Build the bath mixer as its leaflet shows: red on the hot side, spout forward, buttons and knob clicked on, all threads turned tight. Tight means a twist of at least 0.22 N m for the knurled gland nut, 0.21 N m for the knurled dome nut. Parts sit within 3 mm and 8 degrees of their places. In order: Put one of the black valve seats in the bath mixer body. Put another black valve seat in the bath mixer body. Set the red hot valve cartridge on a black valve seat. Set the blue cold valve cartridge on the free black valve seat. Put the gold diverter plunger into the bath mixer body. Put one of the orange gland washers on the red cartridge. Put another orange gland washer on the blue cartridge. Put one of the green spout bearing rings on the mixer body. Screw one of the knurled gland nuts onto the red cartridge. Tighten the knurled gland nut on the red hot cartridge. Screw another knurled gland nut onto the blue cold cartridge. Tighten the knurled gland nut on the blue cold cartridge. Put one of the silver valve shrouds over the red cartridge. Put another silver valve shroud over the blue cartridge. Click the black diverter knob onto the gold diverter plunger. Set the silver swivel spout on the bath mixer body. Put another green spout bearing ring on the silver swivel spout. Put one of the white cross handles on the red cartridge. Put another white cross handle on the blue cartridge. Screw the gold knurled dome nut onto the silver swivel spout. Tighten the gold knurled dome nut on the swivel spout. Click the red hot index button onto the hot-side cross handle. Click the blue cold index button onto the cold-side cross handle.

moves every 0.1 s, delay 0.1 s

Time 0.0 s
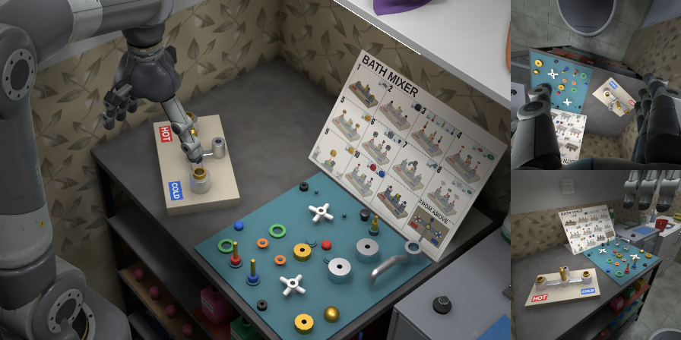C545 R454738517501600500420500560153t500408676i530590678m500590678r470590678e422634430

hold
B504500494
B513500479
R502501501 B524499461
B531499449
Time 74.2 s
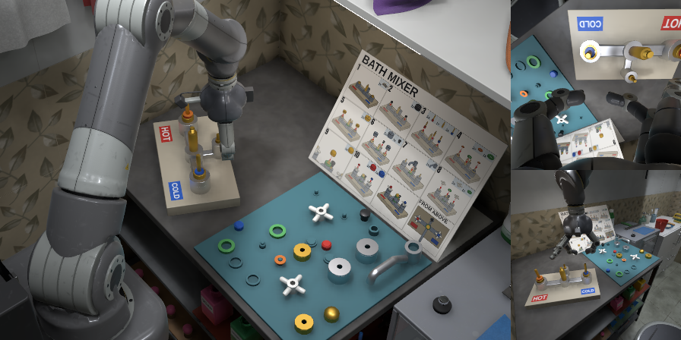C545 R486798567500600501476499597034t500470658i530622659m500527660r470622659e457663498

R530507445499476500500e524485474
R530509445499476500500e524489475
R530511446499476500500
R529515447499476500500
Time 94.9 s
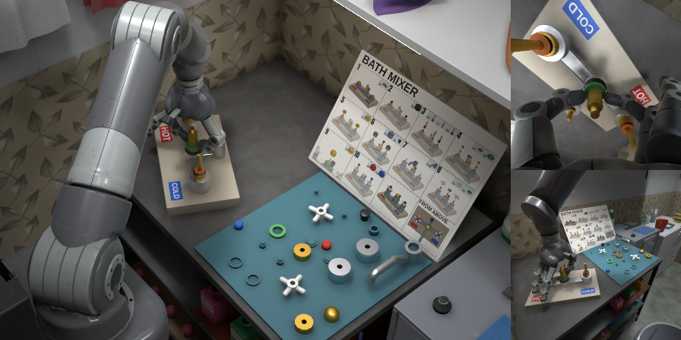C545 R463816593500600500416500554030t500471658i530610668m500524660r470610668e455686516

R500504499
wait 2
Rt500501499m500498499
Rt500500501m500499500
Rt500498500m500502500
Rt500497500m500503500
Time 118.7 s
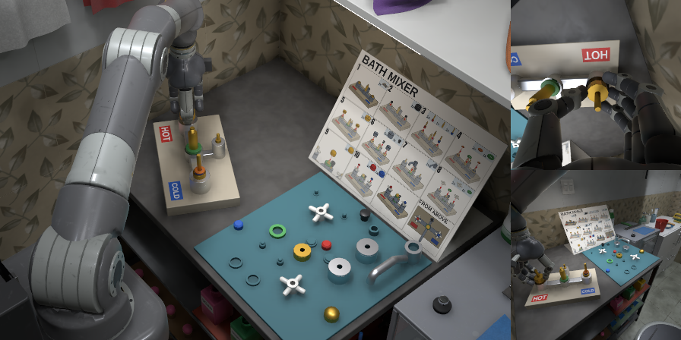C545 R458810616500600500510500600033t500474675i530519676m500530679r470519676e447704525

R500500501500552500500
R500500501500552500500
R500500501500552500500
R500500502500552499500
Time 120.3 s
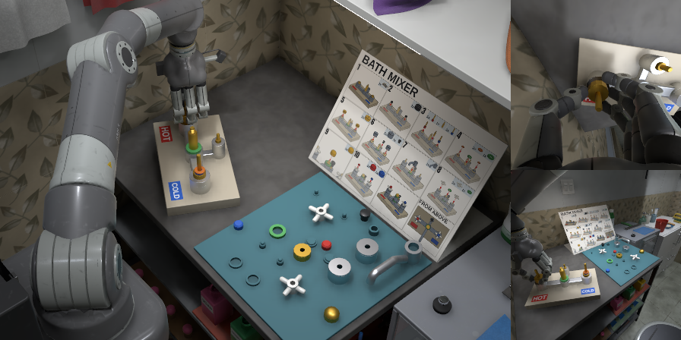C545 R458810618500600500528500404032t500475675i530518676m500531679r470518676e433709528

hold
Rt500506498m500491498
Rt500501500m500499500
R500500499500499500500t500499500i500502500m500501500r500502500
R500501499500497500500t500497500i500503500m500502500r500503500
R500501499500486500500t500496500i500505500m500503500r500505500
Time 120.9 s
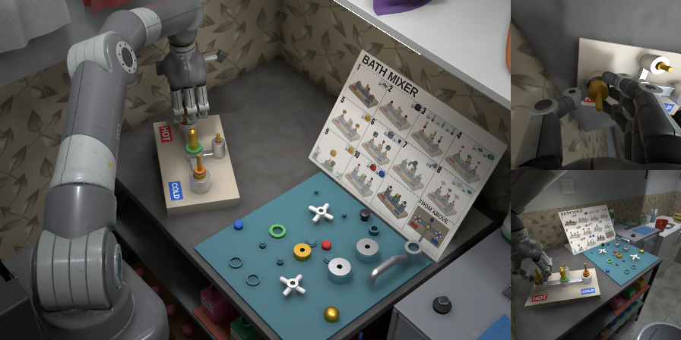C545 R458810618500600500530500404036t500474675i530519676m500532680r470519676e433708528

R500500500500473500500t500493500i500510501m500506499r500510501
R500499500500461500500t500492500i500511501m500503499r500510501
R500499499500452500500t500494500m500499499r500508501
R500500498500448500500t500497500i500505501r500505501
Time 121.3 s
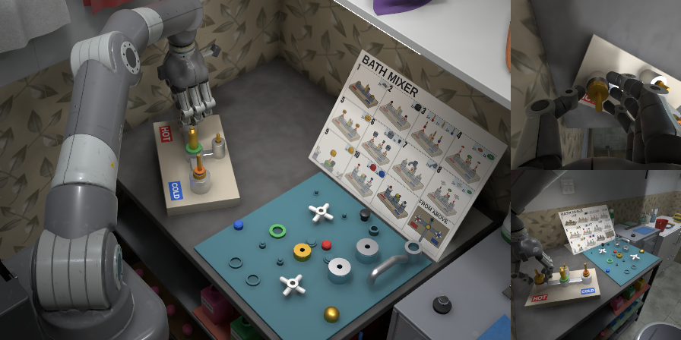C545 R458810618500600500563500422046t500468676i530528677m500537679r470528677e435708528

R500500499500448500500m500497500
R501499499500448500500
R500499499500448501500i500501500r500501500
R500500498500448501500
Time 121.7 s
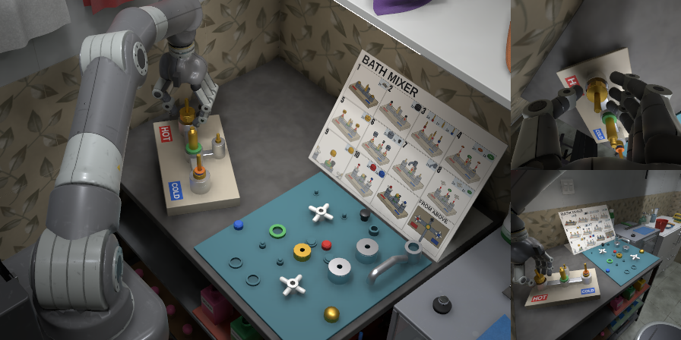C545 R458810617501600500600500502046t500465676i530532678m500534679r470532678e440706527

R501500499500448500500
R501500499500449500500
R500500499500448501500
R501500499500448500500
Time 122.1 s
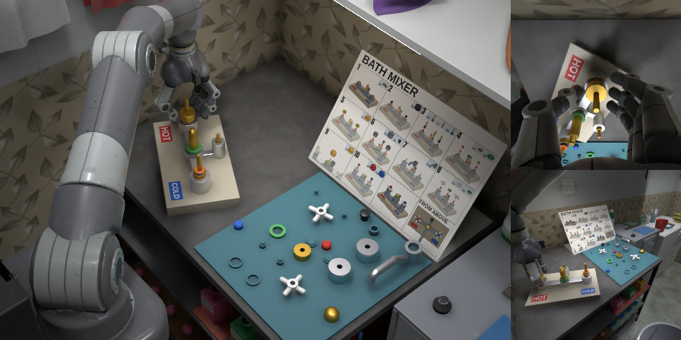C545 R458810617500600500568500573046t500465676i530533678m500533679r470533678e444705526

R501499499500448500500
R501499499500449500500
R501500500500450501500
R501500500500450501500
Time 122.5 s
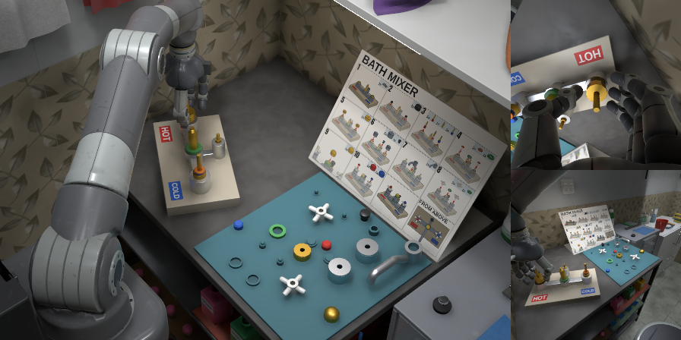C545 R458810616500600500494500600046t500465676i530533678m500533679r470533678e449704525

R501500500500450500500
R501500500500451500500
R500500500500451500500
R500500500500451500500
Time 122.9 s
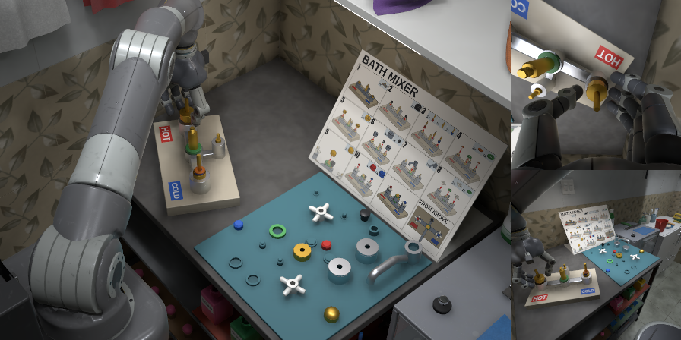C545 R459810617500600500433500574046t500465676i530533678m500533679r470533678e451705525

R500500500500451500500
R500500501500451500500
R500500501500450501500
R500500500500450501500
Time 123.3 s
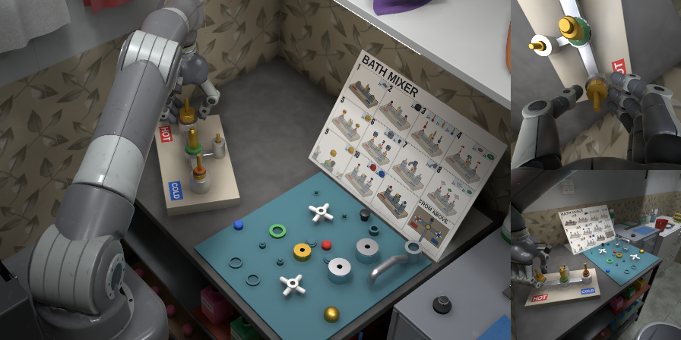C545 R459810617500600500400500497046t500465676i530533678m500533679r470533678e455707525

R501500500501454500500
R500500500501461500500
R499499501500472500500
R500500500500487500500
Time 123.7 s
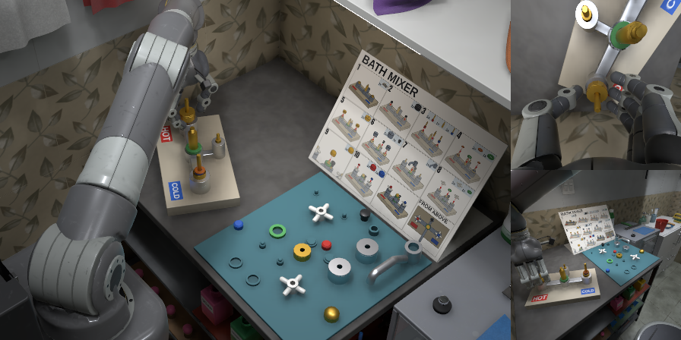C545 R459810617500600500419500441046t500465676i530533678m500533679r470533678e457707524

R500500500
hold
hold
Rt500507500i500493500m500491499r500493500
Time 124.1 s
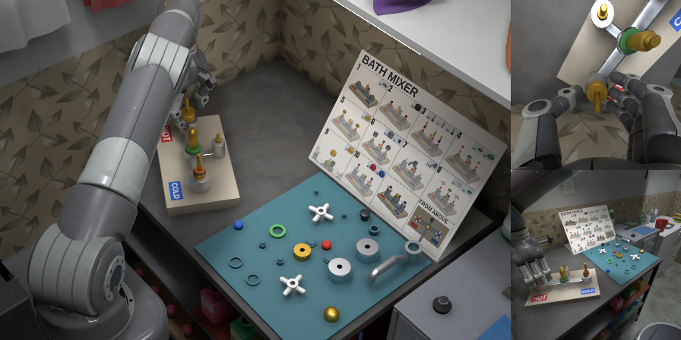C545 R459810617500600500427500432046t500465676i530533678m500533679r470533678e458707524

Rt500501500i500499500m500498499r500499500
Rt500505499i500498500m500497499r500498500
R500499500500503500500t500508498i500497499m500495499r500497499
R501500500500514500500t500512496i500494498m500493498r500494498
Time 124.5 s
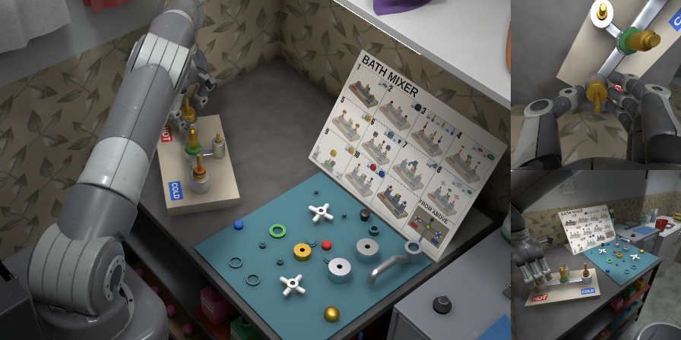C545 R459810617500600500426500433038t500469675i530530678m500530678r470530678e458707524

R501500499500527500500i500495499
R500499499500539500500t500509498i500495499m500490498r500495499
R500499499500547500500
R500499499500549499500i500497500m500489498r500497500
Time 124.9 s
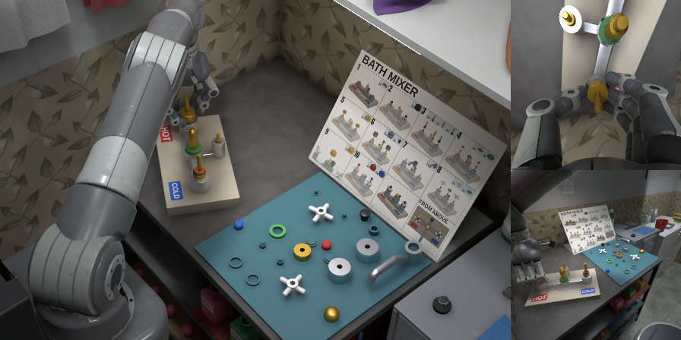C545 R459810617500600500401500483033t500474674i530523676m500530678r470523676e456706524

R500499499499549500500t500509498m500488498r500498500
R500500499499550500500i500498500r500498500
R500500499500550500500t500510497i500498500m500487497r500498500
R499500499500550499500i500498500r500498500
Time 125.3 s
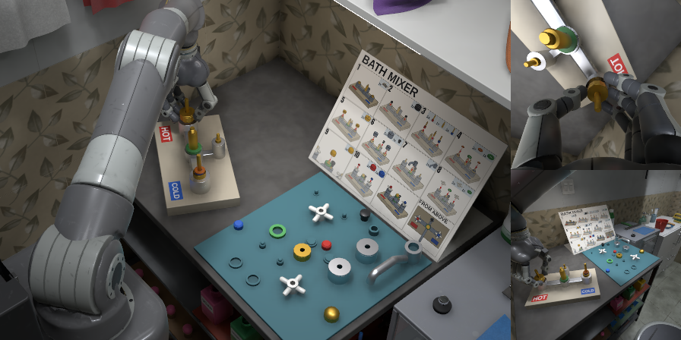C545 R459810616500600500413500549033t500474675i530521676m500530679r470521676e453706525

R499500499500550499500t500510497m500486497
R500500500500550500500
R500500500500549500500
R500500500500549500500
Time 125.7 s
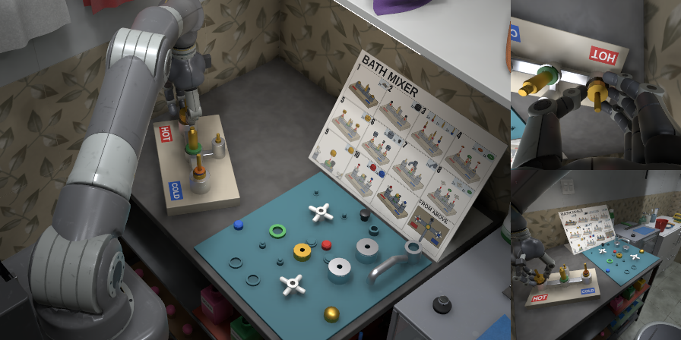C545 R458810616500600500480500598033t500474675i530520676m500530679r470519676e449704525

R500500500500551500500
R499500500499552500500
R500500500499552500500
R500500501500552499500
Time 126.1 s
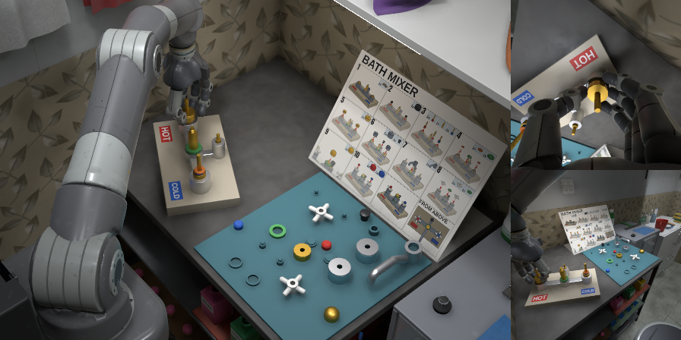C545 R458810616500600500548500588033t500474675i530520676m500530679r470519676e445704526

R500500501500552499500
R500500501500552500500
R500500501500552500500
R500500501500552500500
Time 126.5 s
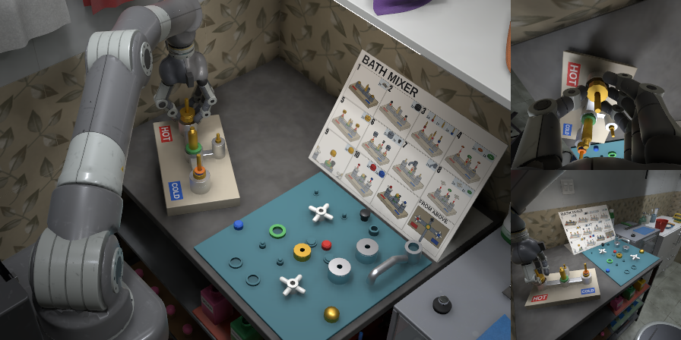C545 R458810617500600500597500526033t500474675i530520676m500530679r470519676e441705526

R500500501500552500500
R501500501500552500500
R501500500500552500500
R501500500500552500500
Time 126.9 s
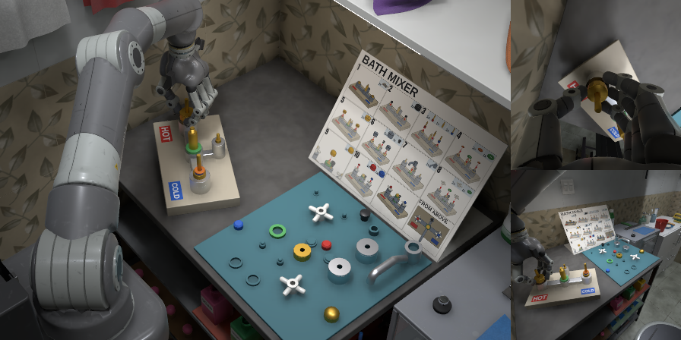C545 R458810617500600500586500448033t500474675i530520676m500530679r470519676e437707527

R501500500500548500500
R500500500500540500500
R500500500500528500500
R500500500500513500500
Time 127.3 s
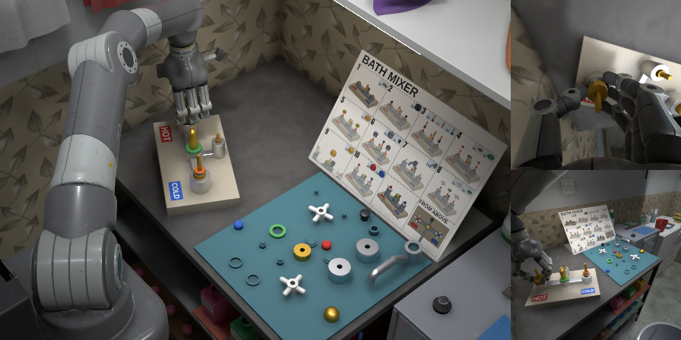C545 R458810617500600500534500406033t500474675i530520676m500530679r470519676e433708528

R500500500500503500500
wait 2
Rt500506499m500492498
Rt500501500m500499500
Rt500499500i500501500m500501500r500501500
R500500500500497500500t500497500i500503500m500502500r500503500
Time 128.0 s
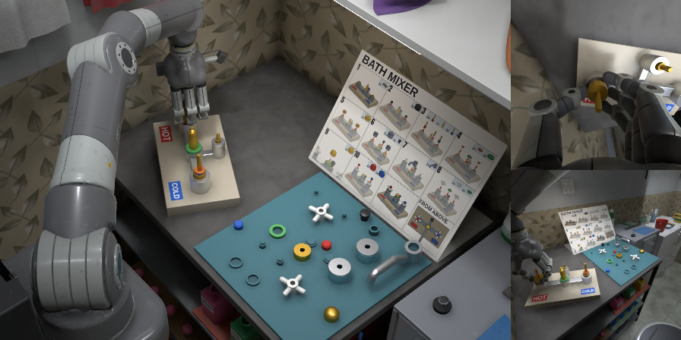C545 R458810618500600500528500404034t500473675i530520676m500531679r470519676e433709528

R500500500500486500500t500496500i500505500m500503500r500505500
R500500499499473500500t500493500i500509501m500505500r500509501
R500499499499460499500i500509501m500503499r500509501
R500500499499452499500i500508501m500500499r500508501
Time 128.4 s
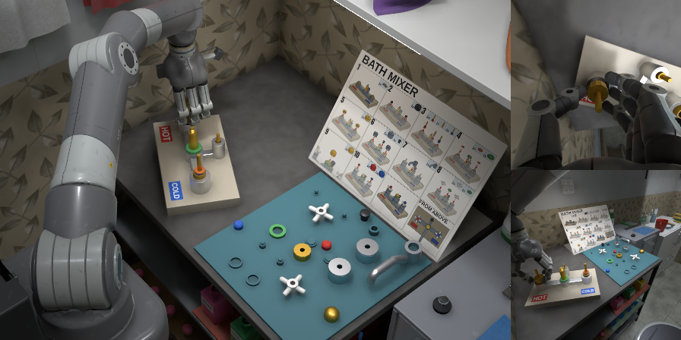C545 R458810617500600499549499413042t500469675i530525677m500534679r470524676e434709528

R500499499499448499500i500505501m500498499r500505501
R500500499500446499500
R500500499500445499500
R500499498500445499500m500499500
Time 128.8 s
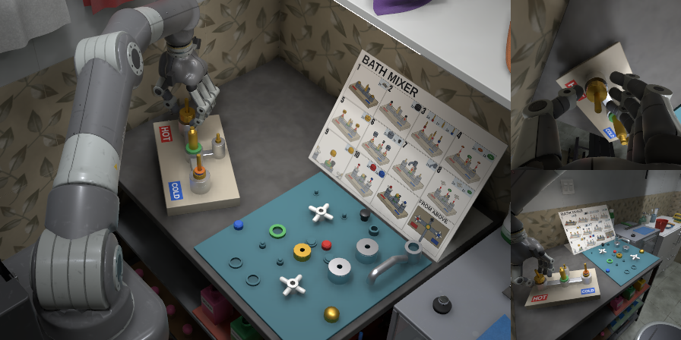C545 R458810617503600499596497473046t500465675i530532678m500534678r470532677e436707527

R500499498500446499500
R501500498501446499500
R501500498501447499500
R501500499500448499500
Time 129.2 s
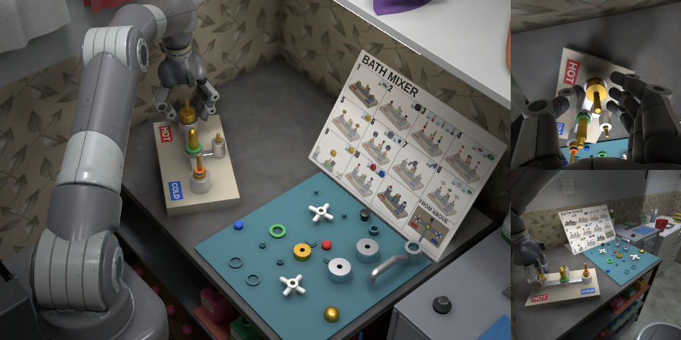C545 R458811616504600503578495563045t500465675i530533678m500533678r470532678e441700525

R501500499500449500500
R501500499500450501500
R501499500500451501500
R501499500500452500500
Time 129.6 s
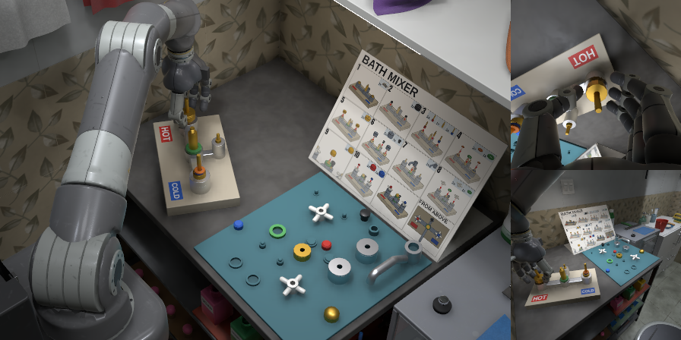C545 R458810616501600506519494598045t500465675i530533678m500533678r470532678e447699524

R501500500500452500500
R501500500500453501500
R502500500500453501500
R501500500500453500500
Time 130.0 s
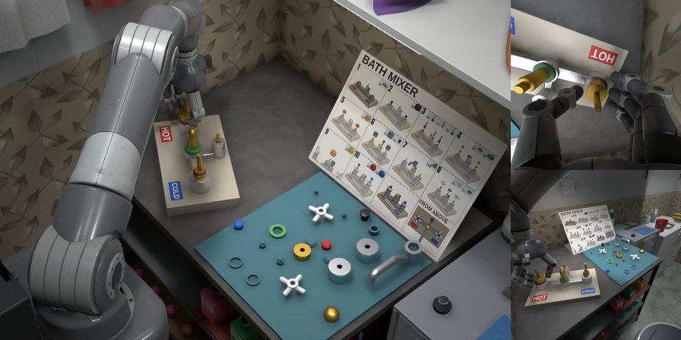C545 R459810617496600505440494580045t500465675i530533678m500533678r470532678e455702523

R500500501500454500500
R500500501500455500500
R501501500500455500500e513516502
R500500500500454500500e520521501
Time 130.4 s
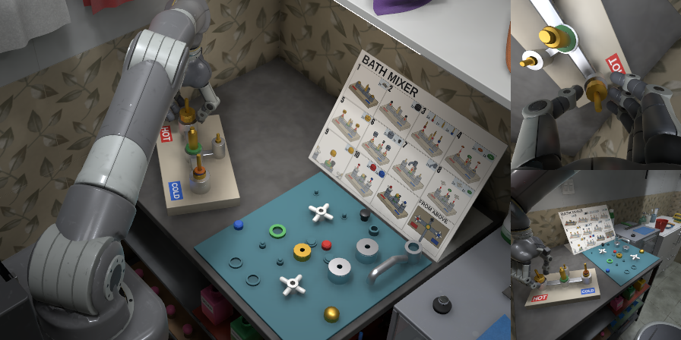C545 R459810617495600502405494530045t500465675i530533678m500533678r470532678e457705524

R501500501500454501500e519525500
R501500501500454501500e513524500
R500501500500458500500
R500500500500466500500
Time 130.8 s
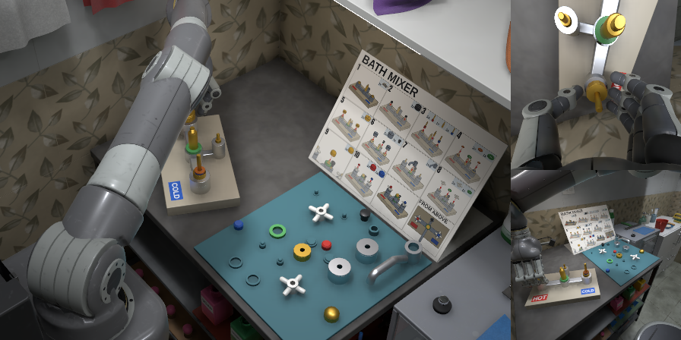C545 R459810617494600497409493460045t500465675i530533678m500533678r470532678e465715524

R499500501500480500500
hold
R500500500
R500499499500500500500
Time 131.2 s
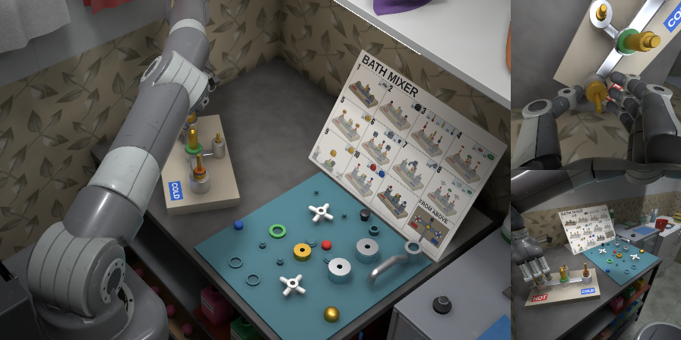C545 R459810617495600495427493432045t500465675i530533678m500533678r470532678e463717524

hold
Rt500502500i500497500m500496500r500498500
Rt500511500i500489500m500488500r500489500
Ri500488500m500488500
